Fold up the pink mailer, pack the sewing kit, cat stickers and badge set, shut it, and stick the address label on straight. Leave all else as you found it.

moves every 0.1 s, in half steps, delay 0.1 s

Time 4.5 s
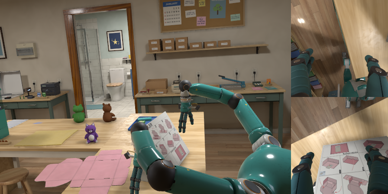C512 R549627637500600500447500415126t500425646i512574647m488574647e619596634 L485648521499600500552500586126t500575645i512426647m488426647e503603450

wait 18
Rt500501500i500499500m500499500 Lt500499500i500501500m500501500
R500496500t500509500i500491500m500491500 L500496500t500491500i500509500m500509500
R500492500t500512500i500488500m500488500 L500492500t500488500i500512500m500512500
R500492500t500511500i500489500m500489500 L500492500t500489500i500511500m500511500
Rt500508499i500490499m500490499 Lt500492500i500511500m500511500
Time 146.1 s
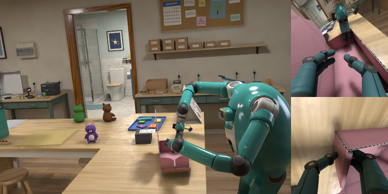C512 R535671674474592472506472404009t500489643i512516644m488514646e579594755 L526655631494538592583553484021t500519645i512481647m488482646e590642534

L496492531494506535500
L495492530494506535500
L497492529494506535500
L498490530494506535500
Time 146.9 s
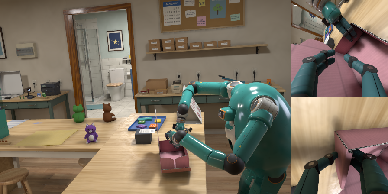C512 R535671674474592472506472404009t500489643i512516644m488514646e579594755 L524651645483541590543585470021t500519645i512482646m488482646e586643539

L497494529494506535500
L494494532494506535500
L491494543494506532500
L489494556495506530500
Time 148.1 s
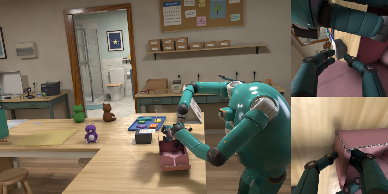C512 R535671674474592472506472404009t500489643i512515644m488514646e579594755 L516654678470538588490590458021t500519645i512482646m488482646e573645565

L500520496
L501524497
L500528496t500506502
L500532496t500509503
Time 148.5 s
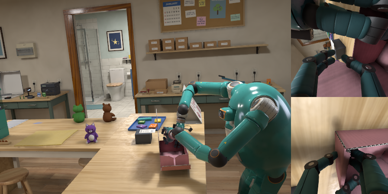C512 R535671674474592472506473404008t500489643i512515644m488513645e579594755 L516656677470537588490590459013t500512643i512482646m488482646e575646564

L500536496499500498500t500513504
L500538496t500517505
R499498498504500500500 L502536495t500522506
R498500496511500499500t500519491i500483492m500478488 Lt500526508
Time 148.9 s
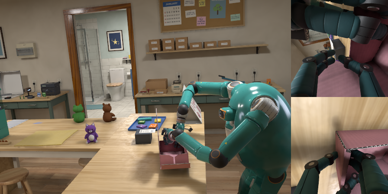C512 R535671674474592472506473404006t500490643i512513644m488511645e579594755 L516657677470536588489591459007t500505640i512482646m488482646e575647564

R499500494513500500500 Lt500530508
R499500494513500500500 Lt500533508
R498502496513498500500 Lt500536508
R498502496513498500500 Lt500538508
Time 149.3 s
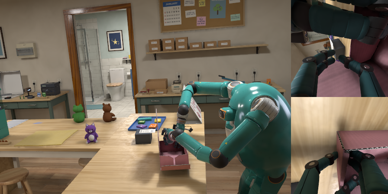C512 R535672674474595481505482402003t500490643i512511643m488510645e576594751 L516657677470536588489591459007t500506640i512482646m488482646e575647564

R498504496513500500500 Lt500540508
R498506496513500500500 Lt500542507
R498506496512500498500 Lt500543506
R498508496512500498500 Lt500543505
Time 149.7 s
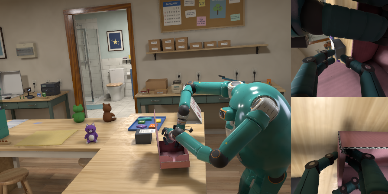C512 R535672674474596492506493400003t500490643i512511643m488509644e572593746 L517656677469536588488591459013t500511643i512482646m488482646e575647564

hold
Lt500541505
Lt500541504
Lt500541504
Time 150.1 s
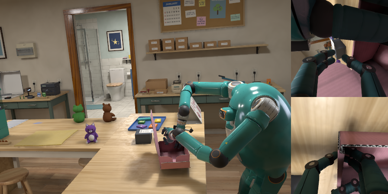C512 R535672674474597496506497400003t500490643i512511643m488509644e571592744 L517656677469536588488591459015t500514644i512482646m488482646e575646564

Lt500541504
R499506498502500499500
Lt500541504
Lt500541503
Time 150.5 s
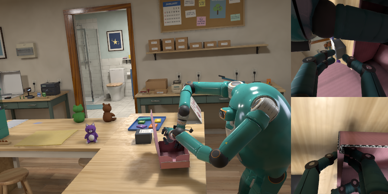C512 R535672674474597497506498400004t500490643i512511643m488509644e570592743 L517656677469536588488591459017t500515645i512482646m488482646e575646564

Rt500515494i500489496m500485493 Lt500544502i500497500m500497500
Rt500505498i500496499m500495498
Rt500499500i500501500m500501500 Lt500543502
Rt500498500i500502500m500502500
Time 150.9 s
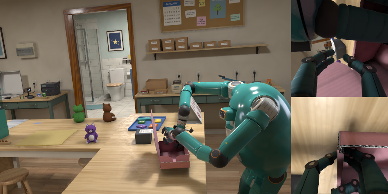C512 R535672674474597497506498400005t500489643i512512644m488510645e570592743 L517655677469536588488591459021t500518645i512479646m488479646e575646564

R497506499t500497500i500503500m500503500
Rt500497500i500504500m500504500 Lt500540502
Rt500493501i500505501m500507501
Rt500491501i500504502m500507501
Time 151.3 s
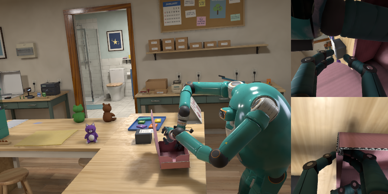C512 R535672673475597497506498400013t500485644i512515644m488513645e570593743 L517655677469536588488591459022t500518645i512479647m488479647e575646564

Rt500494501i500504502m500506501
Rt500497501i500503502m500504501
R495498503497500499500 Lt500538501
R496478505490504489500
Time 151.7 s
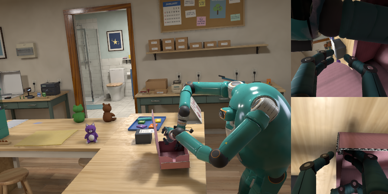C512 R535672673474597497506498400025t500478645i512520646m488520646e570593743 L517655677469536588488591459023t500519645i512479647m488479647e575646564

R498454505483506480500i500501500
R498444505478506475500 Lt500537502
R498452505474504477500
R495472507471502484500e525496534
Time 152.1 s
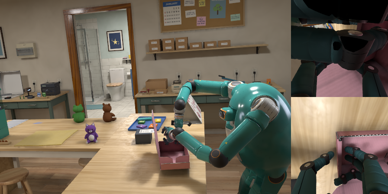C512 R536664674485598487501487401026t500478645i512521646m488520646e573589748 L517655677469536588488591459024t500520645i512479647m488479647e575646564

R496490509469500489500
R496496509468498492500
R495496512467498493500
R495500516471498493500
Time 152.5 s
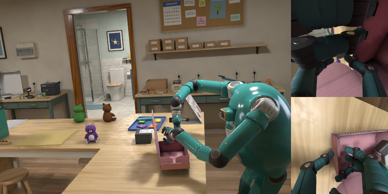C512 R536659675495593462499462407026t500478645i512521646m488521646e579590756 L517655677469536588488591459024t500520645i512479647m488479647e575647564

R495502521477500494500
R496512518
R496524514
R496528509
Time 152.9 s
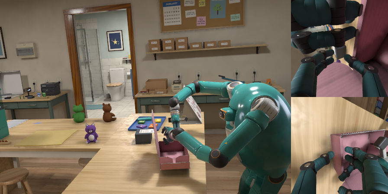C512 R536660678497587450498450413026t500478645i512521646m488521646e585594762 L517655677469536588488590459024t500520645i512479647m488479647e575646564

R497524506 L497546499t500537502
R496524505 L498528501
R496530505 L497506504
R497534506501500497500 L498488505
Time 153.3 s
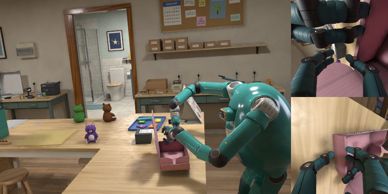C512 R536662679497586450499449414029t500478645i512524646m488523646e586596762 L517654677470537588489590458030t500526646i512479647m488479647e574646564

R498540505i500496501 L500476496498500496500t500526500
R498538505505500497500i500493501m500494501 L506480465492504493500t500516500
Ri500491500m500492501 L513486430483506489500t500505500
Ri500488500m500490500 L516494415477508487500t500496500
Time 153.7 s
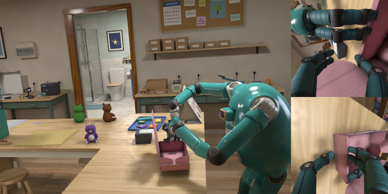C512 R536663680497585447500447415034t500478645i512529647m488528647e587598763 L519649673472542586491588454054t500550648i512479647m488479647e572643562

Ri500487499m500489500 L518494414477508487500t500479499
Ri500487499m500488500 L519496413477510487500t500475498
Ri500486499m500488500 L520498415477510487500t500480498
Ri500485499m500487499 L518498414477510487500t500489498
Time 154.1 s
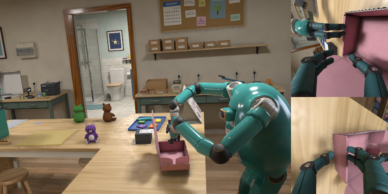C512 R536663679497585447500447415031t500478645i512526647m488526647e587598763 L524647654481558580495580441034t500530647i512479647m488479647e573634548

Ri500485499m500487499 L518498414477508487500
Ri500485498m500487499 L519498415476508488500e512452451
Ri500484498m500487499 L520498417476510488500t500499500
Rm500487498 L516498415477510487500
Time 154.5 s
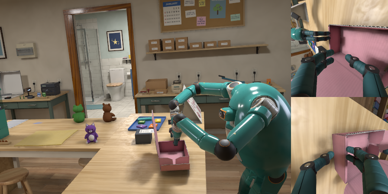C512 R535662679497585447500447415029t500478645i512524647m488524647e587598763 L529647635491572569498569428027t500523645i512479647m488479647e575625537

Ri500484497m500487498 L514502416477508487500
Rm500487498 L509502414477506492500
Ri500484497m500487498 L504504414479504495500
Ri500484497 L500508414478502498500
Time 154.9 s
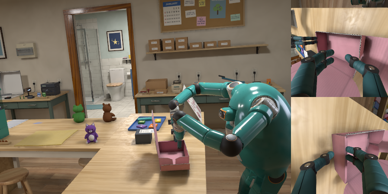C512 R535662679497585447500447415028t500478645i512523647m488523647e587598763 L533646616500582557498557418027t500523645i512479647m488479647e579616528

Rm500487497 L495510414478500498500
Ri500484496m500487497 L494510415479500500500
R504540507i500484496m500487497 L492510416479500500500
R504532507i500484497 L493510413479500500500
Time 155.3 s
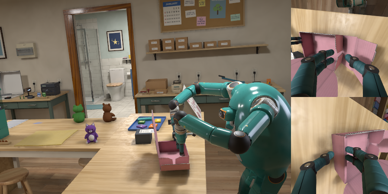C512 R535662679497585447500447415027t500478645i512522646m488521646e587598763 L533648597500590544498544410027t500523645i512479647m488479647e585611521

R504524507m500488498 L494508420479500500500
R503524505 L494506451
L496502484496500500500
Ri500489498m500492499
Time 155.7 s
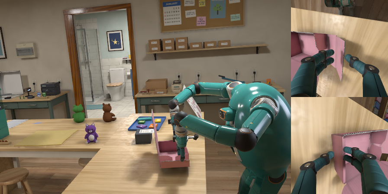C512 R535662678497585448499448415023t500478645i512517646m488517646e586597763 L533649583500594534498534406027t500523645i512479647m488479647e590606517

Ri500490498m500494499
Ri500491498m500495499 L497504504
R503528505i500492499m500496500
Ri500493499m500497500 L496504502
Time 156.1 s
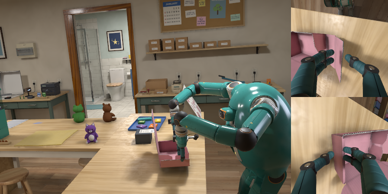C512 R535662679497585448499448415022t500478645i512517646m488517646e586597762 L533649583500594534498534406027t500523645i512479647m488479647e590606517

Ri500494499m500498500 L495506503e496496502
Ri500494499m500498500
Ri500494499m500498500 L496504502
Rm500497500
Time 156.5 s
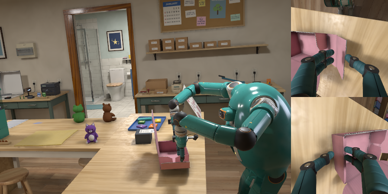C512 R535662679497586448499448414025t500478645i512520647m488520646e586597762 L532649583500594534498534406027t500523645i512479647m488479647e589606517

hold
Ri500492498m500496500
L497506490
L494514458504500498500
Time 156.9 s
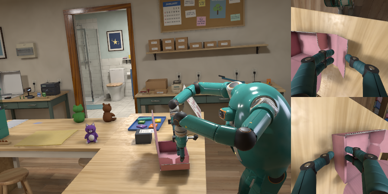C512 R535662679497586448499448414027t500478645i512521647m488521647e586597762 L532650583500594534498534406027t500522645i512479647m488479647e589606517

L490524435511500499500
L491536444520500499500
L494546467527500499500
L494552489531500499500
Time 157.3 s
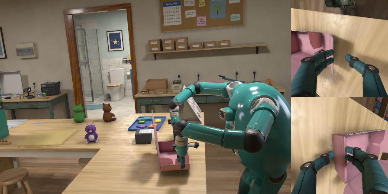C512 R535662679497586448499448414027t500478645i512522646m488522647e586597762 L531655572501590544498544410027t500522645i512479647m488479647e596607513

R503524505m500495499 L496550502530500498500
L498530505518500500500
hold
hold
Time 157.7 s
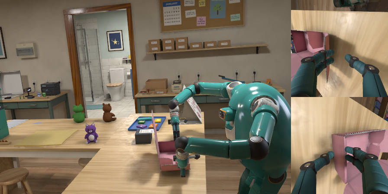C512 R535662679497586448499448414027t500478645i512522646m488521646e586597762 L531663572501581558498558419027t500522645i512479647m488479647e600614512

Ri500491499
hold
hold
Rm500495500 L499500498
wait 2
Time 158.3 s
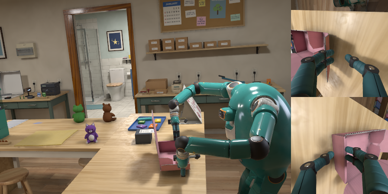C512 R535662679497586448499448414027t500478645i512522646m488522646e586597762 L531663572501581558498558419027t500522645i512479647m488479647e600614512

L500494530509500500500
L500486559518500500500
L502484572521500498500e488518511
L501484570519500497500
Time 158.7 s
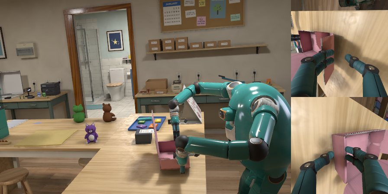C512 R535662679497586448499448414027t500478645i512522647m488522647e586597762 L531660580501576565498565424027t500522645i512479646m488479647e600616513

L499484571515500499500
Ri500490499 L499484571512500501500
L502488572512500501500
L502494572513500500500
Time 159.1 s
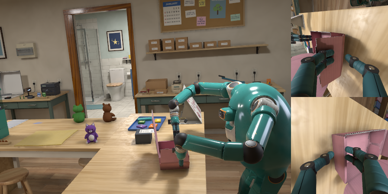C512 R535662679497586448499448414027t500478645i512522647m488522647e586597762 L532657593502569572498572431027t500522645i512479646m488479646e596620516

Ri500490498 L501506565511500499500
L499516557506500499500
Rm500494499 L499524546
Ri500490498 L499530532
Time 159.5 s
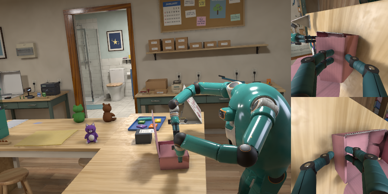C512 R535662679497586448499448414027t500478645i512522647m488522647e586597762 L532657608502564577499577436027t500522645i512479646m488478646e592625521

L498532517506500499500e502518508
L497532504513500500500i500501500m500501500
Rm500495500 L498530496511500499500
L499530498506498499500i500503500m500503500
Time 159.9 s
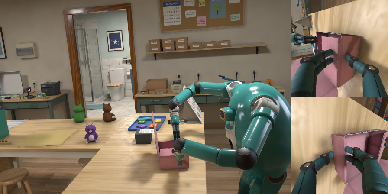C512 R535662679497586448499448414026t500478645i512521646m488521646e586597762 L532663612502558581498581442029t500522645i512476647m488476647e592630523

L497528499t500498500i500504499m500505499
L498528501496500500500t500495499i500507498m500508498
L498524505480500501500t500496499i500508498
L498520510467500502500
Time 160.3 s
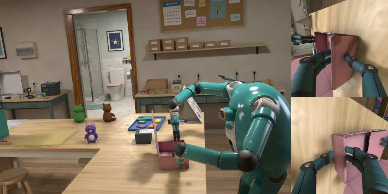C512 R535662679497586448499448414026t500478645i512521646m488521646e586597762 L532667611501559581498581441026t500518644i512475647m488475647e594633523

Ri500491499 L501516511463498506500
L501514511463498511500
L503512510464498512500t500502501i500503499m500503499
Ri500491499m500496500 L504512512465498514500t500504502
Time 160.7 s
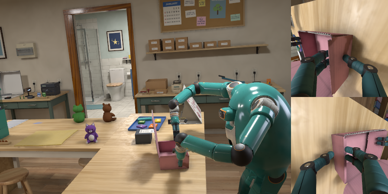C512 R535662679497586448499448414026t500478645i512521646m488521646e586597762 L532669613496578563495562422020t500516643i512478646m488479646e588626524

L501510511465496514500t500504502i500501500m500501500
Ri500492499 L501508511464494512500m500500501
L502508508465494514500t500500501
L502508508465494514500t500499500
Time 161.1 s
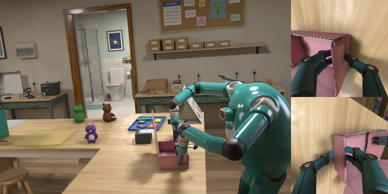C512 R535662679497586448499448414026t500478645i512521647m488521647e586597762 L532670614485591540493539408025t500521645i512478646m488479646e582621527

L499508507466494513500
L499506507468494512500t500499500i500501500
Rm500496500 L499504503480496509500t500499500
L498504501490498503500t500500499m500499500
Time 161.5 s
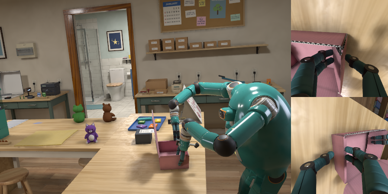C512 R535662679497586448499448414026t500478645i512521647m488521647e586597762 L533671615475595518494517402027t500522646i512477646m488479647e575619534

Lt500499500i500501500
hold
L497504499t500496499i500503499m500502499
L499504498t500487495i500510497m500509497
Rm500497500 Lt500483493i500513496m500512496
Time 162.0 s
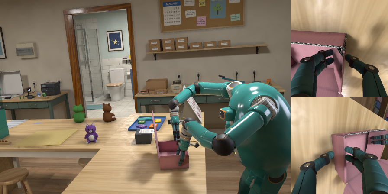C512 R535662679497586448499448414026t500478645i512521647m488521647e586597762 L533671615474595516494515401027t500522646i512477646m488478647e573619536

L501504497t500483493i500514496m500512496
L498504496t500484494i500514496m500511496
Ri500492499 L498502496502500499500t500484494i500514496m500512496
L498502496504500500500t500484493i500515495m500513495
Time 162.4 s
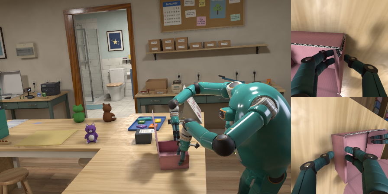C512 R535662679497586448499448414027t500478645i512521647m488521647e586597762 L533671614475595516494515401019t500517644i512480646m488482646e574619535

L497502495516504501500t500484494i500516495m500514495
L498502492527508499500t500483493i500517494m500515494
L500502491533508498500
L500504491536510499500t500483493i500520492m500518493
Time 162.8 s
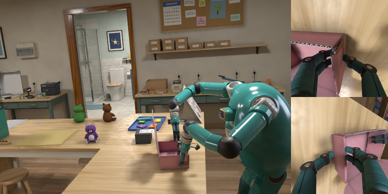C512 R535662679497586448499448414027t500478645i512521647m488521647e586597762 L533672614475593527491525404018t500515643i512479647m488481646e578619530

L498504492538510498500
L498504492538510498500t500484493i500522491m500520492
L498504492538510498500i500524490m500522491
L499502494534508500500i500526489m500523489
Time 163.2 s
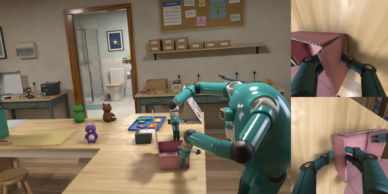C512 R535662679497586448499448414027t500478645i512521647m488521647e586597762 L533672612479583551485549414016t500512642i512478647m488480647e589622522

L499500498509502500500t500487495i500527488m500525488
Ri500492498 L500496504482496500500e476480510
L499494507469492501500t500487496i500527487m500526487
L499496507468492499500
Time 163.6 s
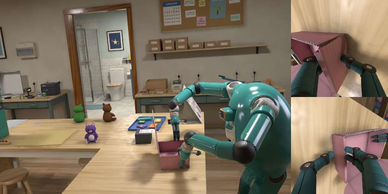C512 R535662679497586448499448414027t500478645i512521646m488521647e586597762 L533672612479581555484553417012t500510640i512481647m488482647e590621520

Ri500493499 L497498506466492500500t500485494i500523489m500522489
Rm500496500 L497498506469492501500
L497498504480494501500t500482492i500521490m500520490
hold
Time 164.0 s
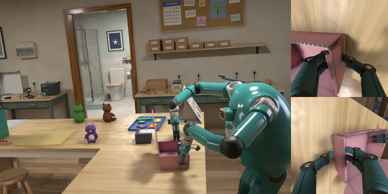C512 R535662679497586448499448414027t500478645i512521646m488522647e586597762 L533672613476592530490528405011t500513643i512484645m488486645e581618528

L497502499
hold
hold
L499502498515502499500
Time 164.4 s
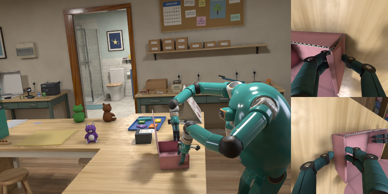C512 R535662679497586448499448414027t500478645i512521646m488522647e586597762 L533672613475593529491527404010t500512643i512484645m488486645e579618529

L503504496531506499500
L503504494538508498500
Ri500492500 L502502495538510498500
L500502496538510500500t500484493
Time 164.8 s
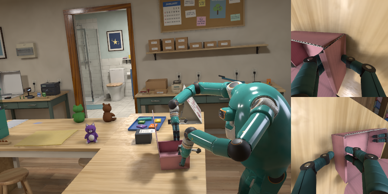C512 R535662679497586448499448414027t500478645i512521646m488522647e586597762 L534672612478585548487546412010t500511642i512484646m488485646e586620523

Rm500495500 L500502496538510500500
Rm500495499 L498502496534508500500t500487495i500523488m500522488
L498500496527506499500
L499500498518506500500t500487496i500524488
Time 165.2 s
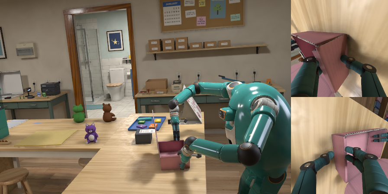C512 R535662679497585448499448414028t500478645i512522647m488522647e586597762 L534673612481573566483564425012t500511640i512481647m488483647e594623518

Rm500494499
Ri500491498 L500498500504502500500
Ri500490498m500493499 L502498504496500500500
L501496506486498499500t500487497i500524488m500524487
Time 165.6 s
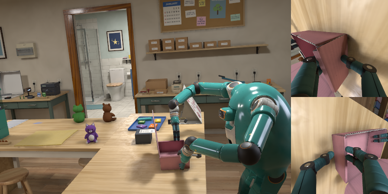C512 R535662679497585448499448415028t500478645i512522647m488523647e586597762 L533673611480574564483561423011t500511641i512482646m488483647e594622518

L502496508477496499500
Rm500493499 L500498509472494499500
L500498509469492501500
L498498510467490502500t500484494i500520490m500520488
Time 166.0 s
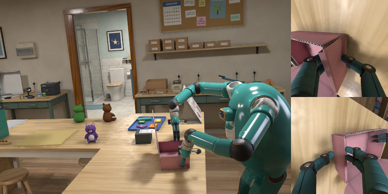C512 R535662679497586448499448414027t500478645i512522647m488522647e586597762 L534672612478584549487547413010t500512643i512485645m488486646e588619521

L498498508469492501500
L497500506482494500500t500482492i500517492m500518490
Ri500490498 L497500504494498501500
Rm500493499
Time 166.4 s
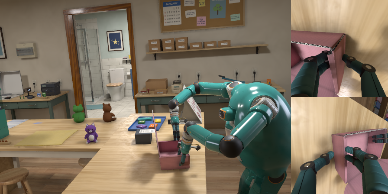C512 R535662679497586448499448414027t500478645i512522646m488522646e586597762 L533672613475593529492528404009t500514644i512487644m488488644e580618528

hold
R505518504i500496500m500497500
R507492505t500505498i500496499m500496499e497482499
R506462499504500498500t500506498
R498446474493502504500i500496499m500496499
